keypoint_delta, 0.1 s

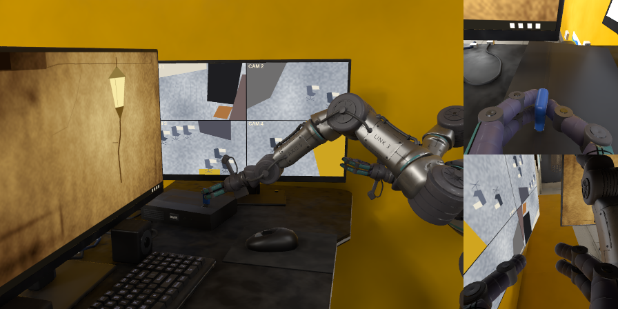R 276 259 1113, -92 -26 30, -31 0 -95, 22, tips 0 -17 96, 8 16 97, -8 16 97. L -63 333 1100, -86 42 28, 33 4 94, 2, tips 0 7 95, 8 -6 97, -8 -6 96. Camera 413, 0 21 98, 100 1 0

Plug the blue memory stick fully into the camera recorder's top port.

R500500500501500504498500496t500500500i500500500m500500500 L500503500499500496502500504t500475482i500523485m500524483
